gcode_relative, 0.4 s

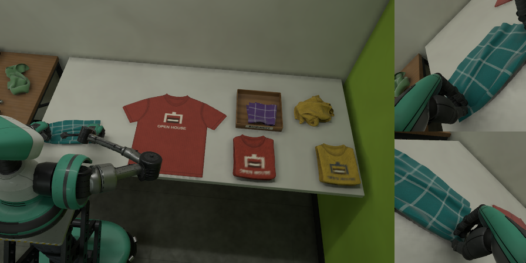R 436 -100 818, 0 0 -100, 99 13 0, 8, tips 15 34 125, 21 55 126, 4 59 125, -12 55 122, -27 59 110. L 422 133 819, 1 0 -100, -99 14 -1, 0, tips 15 -39 125, 21 -52 126, 4 -53 125, -13 -56 121, -28 -56 109. Base. Camera -460 -661 2262, 57 3 -82, 9 -100 2

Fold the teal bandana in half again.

T1 G91 G1 X0.0 Y0.0 Z0.0 A0.0 B0.0 C0.0 S0.0
T1 M100 (thumb) 0.1 6.3 0.2
T1 M100 (index) 0.1 -6.2 -0.5
T1 M100 (middle) 0.0 -5.9 0.5
T1 M100 (ring) -0.1 -6.3 0.2
T1 M100 (little) -0.7 -7.6 -0.9
T2 M100 (thumb) 1.5 -16.3 -5.9
T2 M100 (index) -1.5 9.6 -3.7
T2 M100 (middle) -0.1 6.6 -1.6
T2 M100 (ring) -0.1 7.3 0.2
T2 M100 (little) -0.2 4.5 0.1
